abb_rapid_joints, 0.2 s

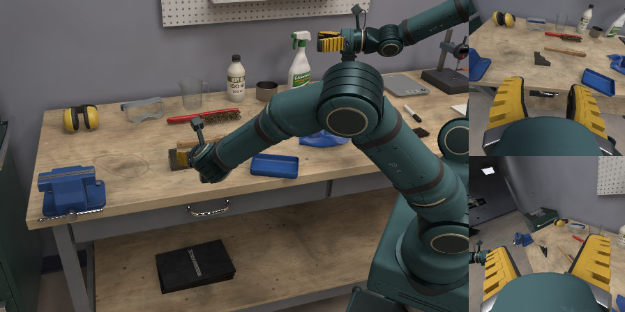R joints 15 -13 5 136 127 33 32, 498 -227 399, 94 32 -7, 32 -94 -12, 87. L joints 15 27 2 106 76 36 50, 637 188 198, 61 -65 -45, -73 -68 -1, 63. Torso joints 109. Camera 105 977 787, 41 -74 -53, -87 -48 1
T_ROB_R: MoveAbsJ [14.5,-13.4,4.8,135.7,126.6,33.4,32.1], vmax, fine, tool0;
T_ROB_R: g_MoveTo 87.0;
T_ROB_L: MoveAbsJ [14.9,27.2,2.2,106.1,76.2,36.2,50.4], vmax, fine, tool0;
T_ROB_L: g_MoveTo 62.9;
Set_torso [109.3];

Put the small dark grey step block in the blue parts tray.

T_ROB_R: MoveAbsJ [14.5,-13.3,4.7,135.6,126.5,33.5,32.2], vmax, fine, tool0;
T_ROB_L: MoveAbsJ [8.0,33.4,-0.1,97.3,69.2,31.5,61.8], vmax, fine, tool0;
T_ROB_L: g_MoveTo 58.0;
